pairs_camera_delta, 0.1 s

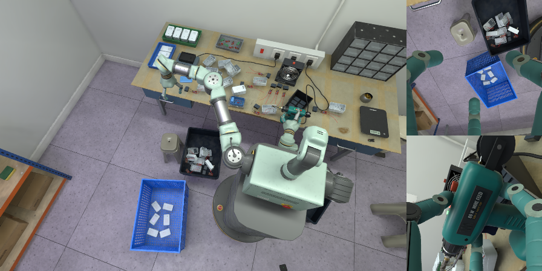R 581 -141 1319, 41 -78 47, -14 45 88, 71, tips 0 -37 149, 42 16 151, -40 28 149. L -195 -266 1268, 3 41 91, 100 1 -3, 88, tips 0 52 147, 45 -26 147, -45 -26 147. Base. Camera 1275, -2 -41 -91

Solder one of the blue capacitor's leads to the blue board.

R: position x=+1 y=+0 z=+1 rotation rx=-0.2 ry=+0.5 rz=-0.2 grip=-2 thumb thumb_x=+0 thumb_y=+1 thumb_z=+0 index index_x=+0 index_y=-1 index_z=+0 middle middle_x=+0 middle_y=+0 middle_z=+0 | L: position x=+0 y=+0 z=+0 grip=+1 thumb thumb_x=+0 thumb_y=+0 thumb_z=+0 index index_x=+0 index_y=+0 index_z=+0 middle middle_x=+0 middle_y=+0 middle_z=+0 | base forward=+0 left=+0 turn_left=+0.0
